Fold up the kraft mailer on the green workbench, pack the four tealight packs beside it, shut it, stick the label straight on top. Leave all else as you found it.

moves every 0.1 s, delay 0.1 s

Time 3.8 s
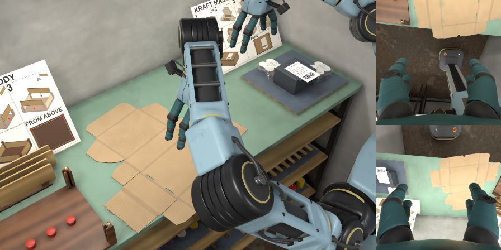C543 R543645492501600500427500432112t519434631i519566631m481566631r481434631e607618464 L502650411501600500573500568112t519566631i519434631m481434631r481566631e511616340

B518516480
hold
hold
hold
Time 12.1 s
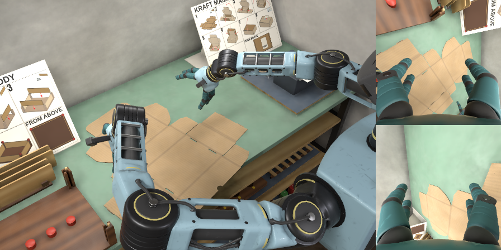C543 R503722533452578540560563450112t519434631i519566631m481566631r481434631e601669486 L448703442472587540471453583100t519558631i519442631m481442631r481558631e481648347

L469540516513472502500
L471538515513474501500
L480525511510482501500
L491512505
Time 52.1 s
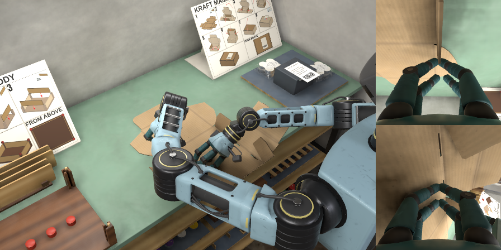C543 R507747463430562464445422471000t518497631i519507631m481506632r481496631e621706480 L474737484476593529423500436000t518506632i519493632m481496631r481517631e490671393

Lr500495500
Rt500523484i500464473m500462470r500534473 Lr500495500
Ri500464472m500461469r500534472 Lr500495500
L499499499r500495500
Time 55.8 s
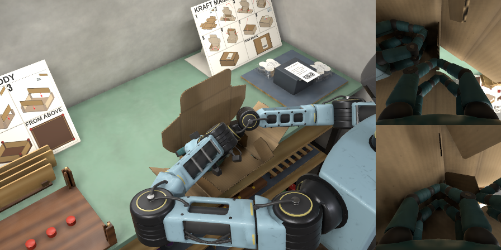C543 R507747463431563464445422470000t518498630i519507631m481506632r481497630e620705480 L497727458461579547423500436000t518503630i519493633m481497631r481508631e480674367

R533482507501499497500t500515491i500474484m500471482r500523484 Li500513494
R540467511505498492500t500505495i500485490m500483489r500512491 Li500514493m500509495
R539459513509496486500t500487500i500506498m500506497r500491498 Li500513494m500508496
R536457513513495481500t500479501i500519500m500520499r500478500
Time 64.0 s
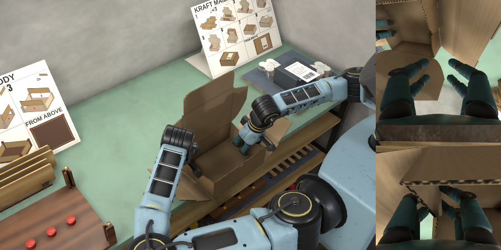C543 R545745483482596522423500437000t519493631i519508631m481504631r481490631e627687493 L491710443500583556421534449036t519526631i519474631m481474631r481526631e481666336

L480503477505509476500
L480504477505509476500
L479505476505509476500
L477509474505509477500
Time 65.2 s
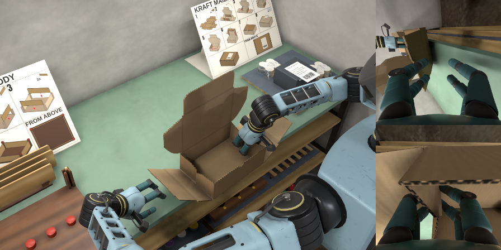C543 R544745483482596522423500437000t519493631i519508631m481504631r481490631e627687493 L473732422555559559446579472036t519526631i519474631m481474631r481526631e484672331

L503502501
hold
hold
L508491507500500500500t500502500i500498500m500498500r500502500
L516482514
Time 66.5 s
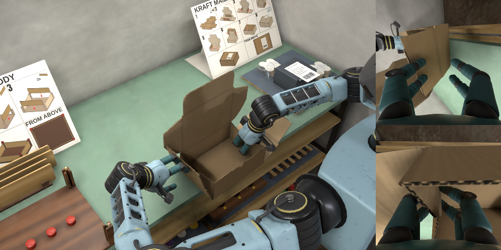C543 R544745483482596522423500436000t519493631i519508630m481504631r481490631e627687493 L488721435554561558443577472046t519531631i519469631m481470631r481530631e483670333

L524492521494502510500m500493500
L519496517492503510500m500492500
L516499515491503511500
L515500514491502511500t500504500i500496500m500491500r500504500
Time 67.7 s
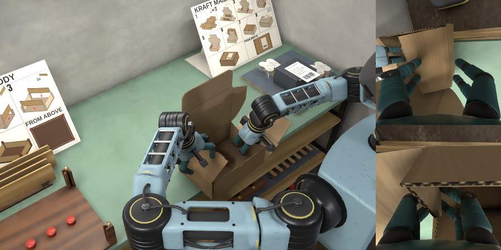C543 R544745483482596522423500437000t519493631i519508630m481505631r481491631e627686493 L505722449526592528420537453062t519539631i519460631m481455631r481539631e479666359

L505511502489495510500m500505500
L505511502489496510500
L504511502489496510500m500502500
L504511502489496510500t500495500i500506500m500505500r500495500
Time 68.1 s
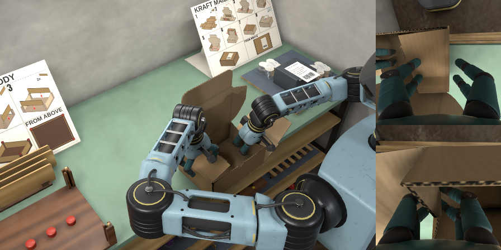C543 R544745483482596522423500437000t519493631i519508630m481505631r481491631e627686493 L506726450514598516420521444063t519539631i519460631m481460631r481539631e479664367

Rt500508496i501487494m501489496r501514495 L503512503489495509500i500505500
L501514505489494508500t500495500i500505500m500505500r500495500
L500519504t500495500i500505500m500505500r500495500
L500524502496497503500t500495500i500505500m500505500r500495500
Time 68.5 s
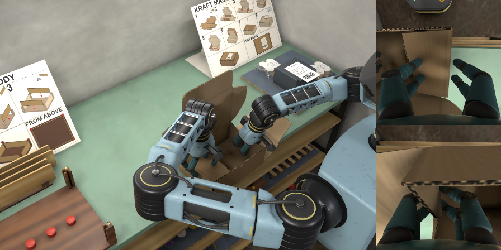C543 R544745483482596522423500437000t518493630i519508630m481505631r481491631e627686493 L507730450503600503422504438055t519534631i519463631m481464631r481535631e482664377

L500526500t500495500i500505500m500505500r500495500
Ri501487494m501487494r501512494 L500527500t500495500i500505500m500505500r500495500
L499524499t500495500i500499500m500499500r500495500
L498520498t500501500r500495500
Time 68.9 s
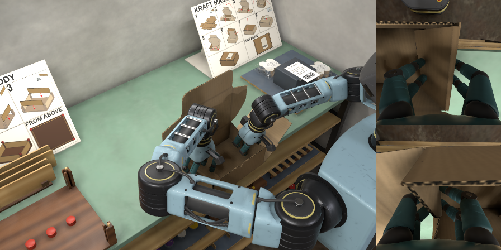C543 R544745483482596522423500437000t518493630i519508630m481506632r481492631e627686493 L507738451500600500423500436044t519529631i519468631m481469631r481529631e483667380

L498513497t500502500r500495500
L497508497t500502500r500495500
L497504497r500495500
L497503497r500495500
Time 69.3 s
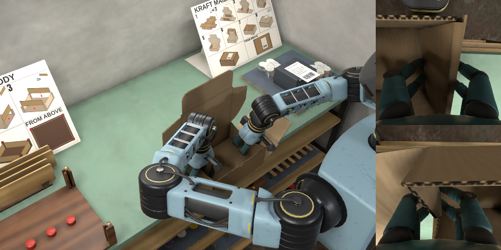C543 R544745483482596522423500437000t518493630i519508630m481505631r481491630e627686493 L506744451500600500423500436046t519529631i519466631m481466631r481524631e483670380

L497503497r500495500
L497502497r500495500
L497501497r500495500
L497501497r500495500
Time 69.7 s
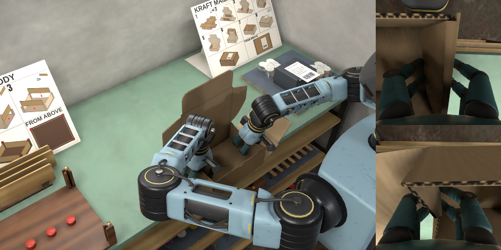C543 R544745483482596522423500437000t518493630i519508630m481505631r481491630e627686493 L505745450500600500423500436047t519529631i519466631m481466631r481518631e483670379

Lm500501500r500495500
Lm500501500r500495500
Lm500501500r500495500
Lt500493499i500510499m500510499r500491496
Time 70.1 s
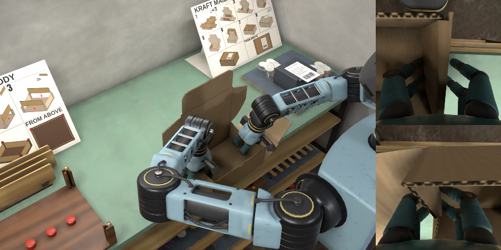C543 R544745483482596522423500436000t518493630i519508630m481505631r481491630e627686493 L504745449500600500423500436047t519529631i519465631m481465631r481513631e483670378

Lt500481494i500529492m500529492r500475485
Lt500471488i500544482m500544481r500462472
L501499500t500476488i500540480m500541479r500462470
Lt500481491i500532481m500532481r500460470
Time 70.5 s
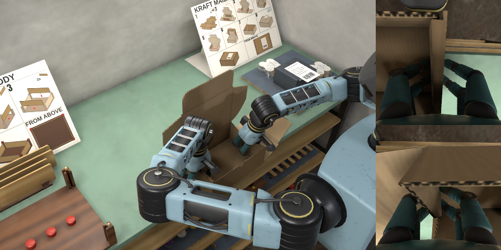C543 R544745483482596522423500436000t518493630i519508630m481505631r481491630e627686493 L504745449500600500424500435009t519511626i519485627m481485627r481507628e483670378

Lt500486494i500529483r500461470
hold
Li500530481m500531481r500460468
hold
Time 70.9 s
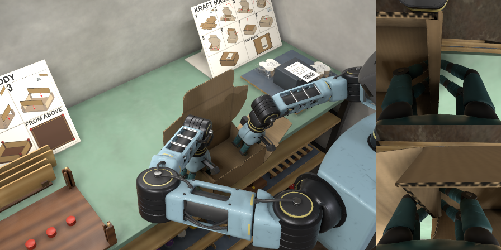C543 R544745483482596522423500437000t518493630i519507630m481505631r481491630e627686493 L504745449500600500424499435003t519506625i519487627m481487627r481505629e482670378

hold
R503503501t500515492i501477487m501477486r501523488 Lt500493497i500517492m500517492r500477487
R504501503t500524485i501466474m501465473r501535476 Lt500499500i500499500m500500499r500500499
R505500504t500528481i501461467m501460466r501540469 Lt500499500i500501500r500499500
R506498504m501460466 Lt500499499m500501499
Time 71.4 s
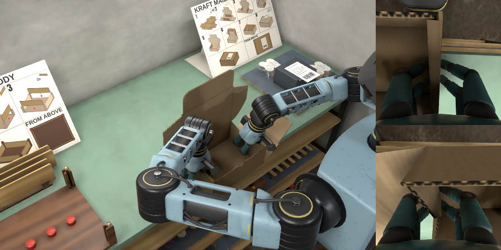C543 R545745483482596521423500436000t518494630i519507630m481505631r481492630e628686493 L504745449500600500424500435006t519507626i519485628m481485628r481507630e482670378

Rr501539469 Lr500498499
L501496499i500503499
L501481499m500503499r500497498e499490500
L501463500t500498499i500504498m500504499r500497499e498481499
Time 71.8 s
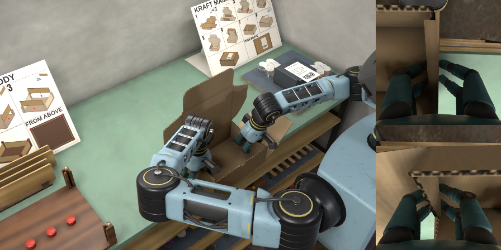C543 R546745484482596521423500437000t518494630i519507630m481504631r481492630e630686493 L504745449500600500423500436007t519507626i519485628m481484628r481507630e483670378

Re498498501 L501451500i500505498r500496499
L501450500t500498499m500505499
L501464499t500498499i500506497m500506498r500496498
Li500507497m500507498r500496498
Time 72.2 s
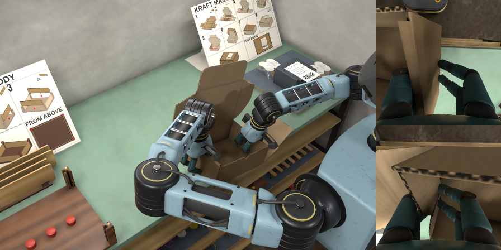C543 R546744484482596521423499437000t518494630i519506629m481503630r481491631e630685494 L504729449500600500423500436006t519506625i519484628m481483629r481507630e482663377

Ri501463469m501463468r501541466 Li500508496m500508497r500495498
hold
Li500509496m500508497r500494498
L500498499m500509496r500493497
L495498495t500498500i500510496
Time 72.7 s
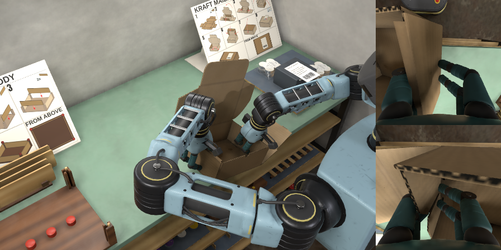C543 R546744484482596521423499437000t519494630i519506629m481503630r481491631e630685494 L504726449499600500423499436006t519506625i519484628m481484628r481507630e482661377

L491498492m500510496r500492498
L492499492i500511495r500492497
L495501494t500497499m500511495r500492497
L498505497i500512495r500492497
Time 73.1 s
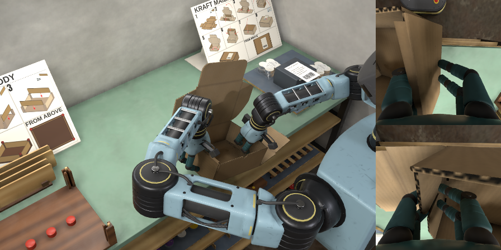C543 R546744484482596521423499436000t520494630i519506629m481503630r481491631e629685494 L502726448500600500423499436006t519506626i519484628m481484629r481507630e481661375

Rt498527481i501463470m501463469r501542466 L499507498t500498499i500513494m500512494r500491496
L499509498
L499509497i500514494m500513494
Ri501463470m501463470r501542465 L499510497m500513494r500491496
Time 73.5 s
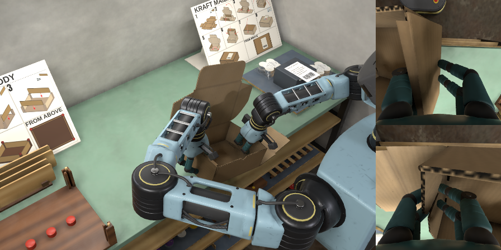C543 R546745484482596521423499436000t520494630i519506629m481503630r481491631e629685494 L502728447500600500423499436005t519506626i519484628m481484628r481506630e481662374

L499509498i500515493m500514493
Lr500490496
Ri501463470m501463469r501542465 Lm500514493r500490495
Lt500497498i500515492m500514493
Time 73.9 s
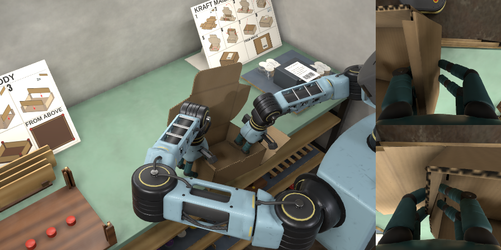C543 R546745484482596521423499436000t519494630i519506629m481503630r481491631e629685494 L501732447500600500423500436005t519506626i519485628m481485628r481507630e481663374

Lm500515493r500489495
Li500516492
Ri501463470m501463469r501542464 L501501499
L504510501i500516492r500488494
L506519503m500516492
Ri501463470m501463469r501542464 L507524505t500496498i500516492r500487494
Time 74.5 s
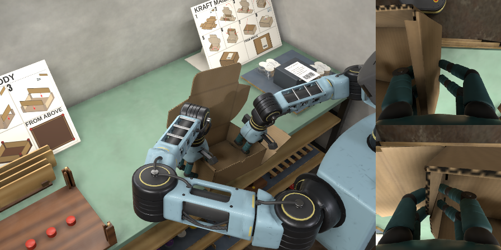C543 R546745484482596521423500436000t519494630i519506629m481503630r481491631e629685494 L502733447500600500424499436005t519507625i519486627m481486627r481507630e481664375

Ri501463470m501463469r501542464 L507523505i500516492
Rt499527482i501463470m501463469r501542464 L507522504r500485493
Ri501463470m501463469r501541465 L506519503t500500498i500509494m500508495r500490493
Ri501463470m501462469r501541465 L504513502i500508494m500507495r500491493
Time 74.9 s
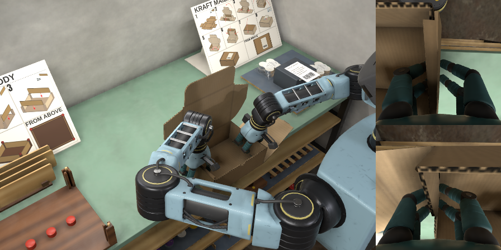C543 R546744484482596521423500437000t518494630i519506630m481504631r481492631e629685494 L504742449500600499424499436004t519509626i519488627m481488626r481508631e482668378

Ri501463470m501462468r501541465 Lt500500498i500506495m500505496
Lt500499499i500504497m500503498r500490494
Li500503499m500502499
Lt500499500i500502499m500501500
Li500501499m500499500
Li500499500m500498500r500491495
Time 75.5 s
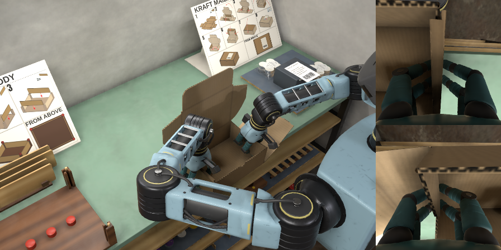C543 R546744484482596521423500437000t517494630i519506630m481504631r481492631e629685494 L504745449500600500424500436007t519511625i519488625m481488625r481510629e483669379

Lt500499501i500499501m500498501r500491496
Lt500500501i500498501m500497501
Li500498502m500497502r500492497
Lt500501500i500497501m500497501r500493497
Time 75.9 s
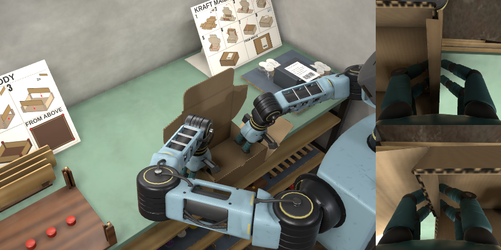C543 R546744484482596521423500437000t517494630i519506630m481504631r481492631e629685494 L504745449500600500424500436009t519510626i519486626m481485626r481508628e483669379

Li500498501m500497501
Li500498501m500499501r500495498
L502502500m500502500
L502504500t500503502m500500501r500502500
Lt500508503i500497502m500497502r500510501
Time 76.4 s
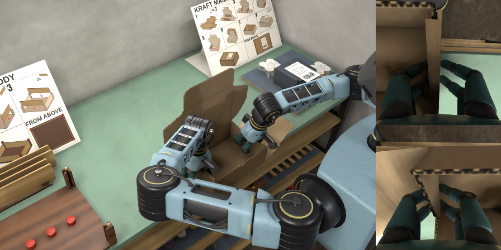C543 R546744484482596521423500437000t517494630i519506630m481504631r481492631e629685494 L504745449500600500424500436012t519511626i519483627m481483627r481508628e483669379

L501501499t500509504i500495503m500495503r500513501
Lt500508503i500495503m500495503r500513502
Lt500505502i500496502m500496502
Lt500503501m500497501
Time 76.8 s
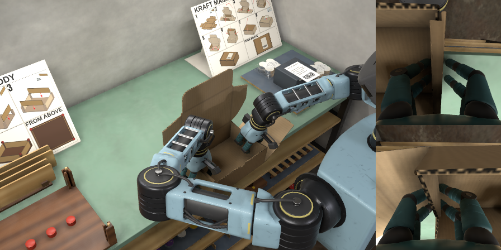C543 R546744484482596521423500437000t517494630i519506630m481504631r481492630e629685494 L505746449500600500423500436027t519521630i519478630m481478630r481521630e483670379

Lt500502501
Li500499500
Li500499500
hold
hold
Rt501526483m500461467
hold
hold
L501500499
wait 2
L501486499t500495500i500505500m500504500r500496500
L501473499
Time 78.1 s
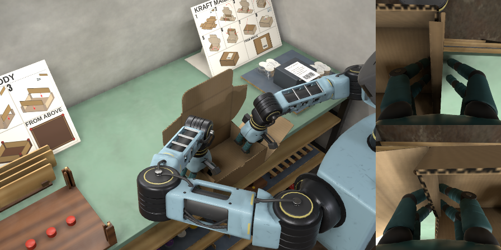C543 R546744484482596521423500437000t518494630i519506630m481504631r481492630e629685494 L505746449500600500423500436031t519524631i519476631m481476631r481524631e483670379

L501464500t500495500i500505500m500504500r500496500
L500463500t500497500i500504500m500504500r500496500
L500463499t500496499i500505499m500505499r500496499
L500465499t500489496i500515495m500515495r500485495
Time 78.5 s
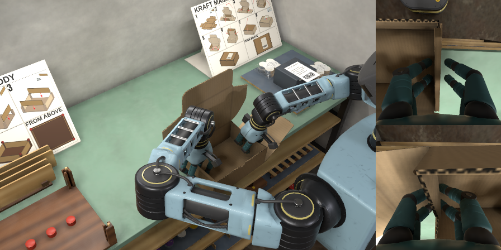C543 R546744484482596521423500437000t518494630i519506630m481504631r481492630e629685494 L505735449500600500423500436020t519518631i519482631m481481631r481520631e482666377

L501475499t500497499i500504499m500504499r500496499
L501488500t500503501i500497501m500497501r500502501
Lr500506503
hold
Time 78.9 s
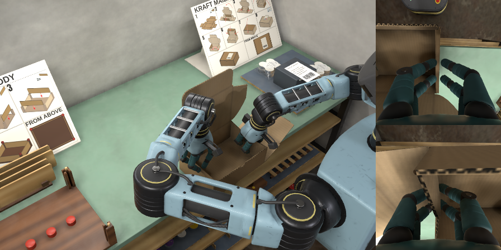C543 R546744484482596521423500437000t518494630i519506630m481504631r481492630e629685494 L505726449500600500423500436009t519513630i519488629m481488629r481513629e481662376

Lm500498501
L500499499
L497499496
L494498494
L495500494
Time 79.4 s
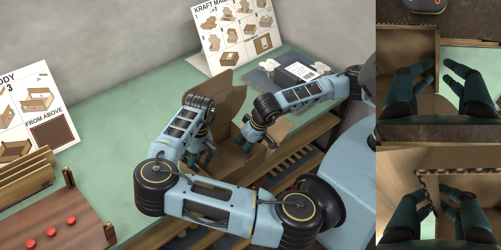C543 R546744484482596521423500437000t518494630i519506630m481504631r481492630e629685494 L504726449500600500423500436017t519517631i519484631m481483631r481517631e481662376

L497502497
L500506498
L500508499
L500510499e500501501
